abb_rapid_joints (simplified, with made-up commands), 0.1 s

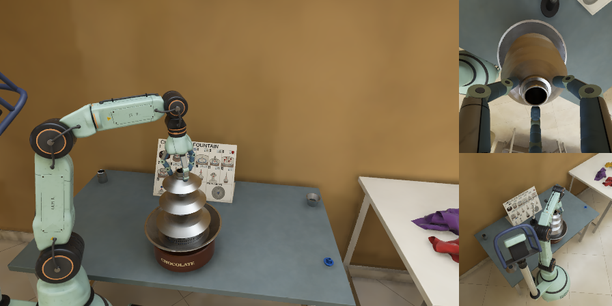R joints 64 -4 83 12 92 26, 239 -322 378, 2 -5 -100, 1 -100 5, 64, tips 0 -40 147, 35 20 147, -35 20 146. Torso joints 58. Base. Camera -596 -556 913, 88 7 -47, 10 -99 4
MoveAbsJ [64.5,-4.0,83.0,11.9,92.1,26.4], v10, fine, tool0;
g_MoveTo 64.1;
Set_thumb [0.0,-39.6,146.9];
Set_index [35.0,20.1,146.6];
Set_middle [-34.7,20.2,146.3];
Set_torso [58.4];
Set_base [0.0,0.0,0.0];

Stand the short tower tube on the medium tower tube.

MoveAbsJ [64.4,-3.8,78.4,11.9,96.4,27.4], v200, fine, tool0;
g_MoveTo 64.7;
Set_thumb [0.0,-40.5,146.9];
Set_index [35.6,20.4,146.7];
Set_middle [-34.6,20.8,146.1];
Set_base [0.0,0.1,0.0];
